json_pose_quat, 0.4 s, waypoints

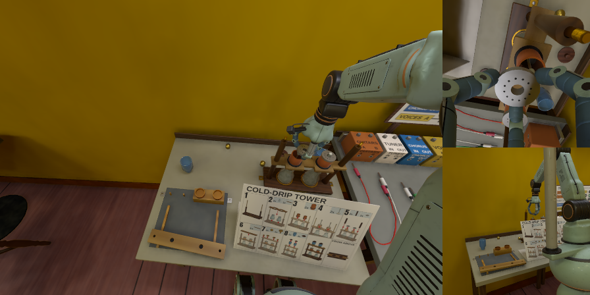R 459 -35 1010, 0 0 -100, 96 -28 0, 44, tips 0 -29 146, 27 16 146, -25 14 146. Base. Head 6 52. Camera 47 218 1516, 61 6 -79, 10 -99 0
{"arm": {"position": [0.459, -0.035, 1.010], "rotation": [0.002, 0.799, 0.602, 0.001], "gripper": 0.044, "thumb": [0.000, -0.029, 0.146], "index": [0.027, 0.016, 0.146], "middle": [-0.025, 0.014, 0.146]}, "base": [0.000, 0.000, 0.000], "head": [0.104, 0.908]}

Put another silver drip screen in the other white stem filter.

{"arm": {"position": [0.483, -0.036, 1.009], "rotation": [0.002, 0.702, 0.712, 0.004], "gripper": 0.029, "thumb": [0.000, -0.016, 0.142], "index": [0.011, 0.007, 0.140], "middle": [-0.010, 0.005, 0.139]}}
